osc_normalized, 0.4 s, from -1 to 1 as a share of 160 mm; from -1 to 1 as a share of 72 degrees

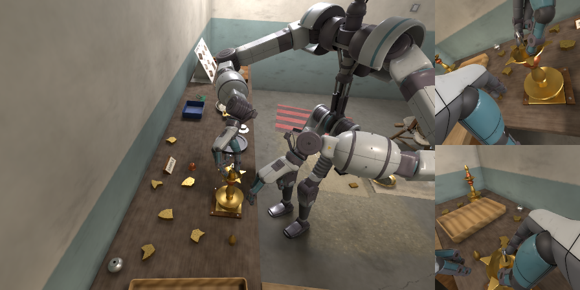R 700 186 196, -6 57 -82, 100 7 -2, 15, tips 22 34 152, 23 85 154, 8 54 91. L 605 300 143, 0 0 -100, -100 0 0, 119, tips 22 14 152, 30 -130 154, 6 -130 154. Base. Camera 1062 763 839, -36 -70 -61, -90 43 4

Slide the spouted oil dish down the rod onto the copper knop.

[0.004, -0.011, 0.010, 0.000, 0.000, 0.000, 0.65, -0.004, -0.076, 0.015, -0.006, 0.044, 0.014, -0.001, 0.000, 0.019, 0.000, 0.000, 0.000, 0.000, 0.000, 0.000, -1.00, 0.000, 0.000, 0.000, 0.000, 0.000, 0.000, 0.000, 0.000, 0.000, 0.000, 0.000, 0.000]
